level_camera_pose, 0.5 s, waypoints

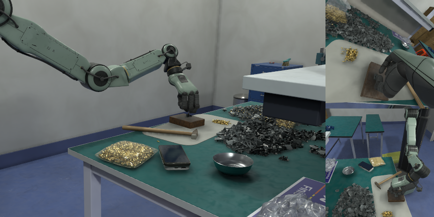R 116 322 1357, 5 100 6, 50 2 -87, 0, tips 22 43 129, 24 70 130, 8 52 88, -14 48 79. Camera 370, 1 22 98, 100 -4 0
R529581589505600506550502413000t500500500i500500500m500500500r500500500

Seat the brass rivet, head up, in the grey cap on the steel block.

R527570588504600506558502419023t500483500i498516500m500500501r500500501
